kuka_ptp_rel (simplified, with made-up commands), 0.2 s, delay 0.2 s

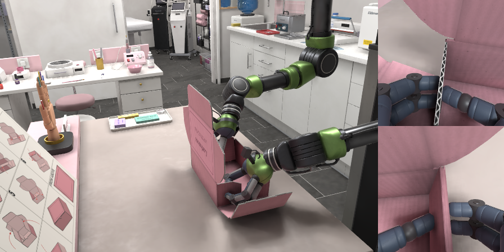R joints -8 -10 98 46 -55 67, 525 -102 36, 63 2 -78, 1 -100 -1, 13, tips 0 -14 125, 12 16 127, -12 16 127. L joints -14 -14 90 58 -26 45, 539 112 21, 83 12 -54, 12 -99 -3, 0, tips 0 7 127, 12 -8 130, -12 -8 129. Torso joints 732. Base. Camera 799 764 527, -24 -89 -39, -96 28 -5

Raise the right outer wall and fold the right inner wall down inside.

R: PTP_REL {A1 -0.28, A2 -0.25, A3 0.05, A4 0.04, A5 0.93, A6 0.08}
R: GRIP(0.1)
R: SET_thumb({thumb_x 0.0, thumb_y 1.1, thumb_z -0.8})
R: SET_index({index_x 0.0, index_y -1.4, index_z -1.3})
R: SET_middle({middle_x 0.0, middle_y -1.6, middle_z -0.9})
